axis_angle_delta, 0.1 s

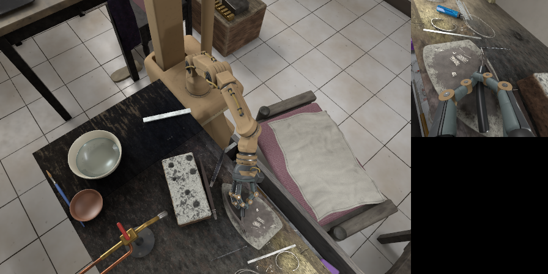R 585 -239 26, 65 -57 -51, -47 -82 32, 0, tips 0 -10 122, 10 -4 119, -10 11 124. Camera 629 -445 824, -32 29 -90, 62 78 3

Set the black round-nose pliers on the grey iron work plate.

position: 0.0 0.0 0.0; gripper: 0.1; thumb: 0.0 -0.1 0.0; index: 0.0 0.1 0.0; middle: 0.0 0.1 0.0
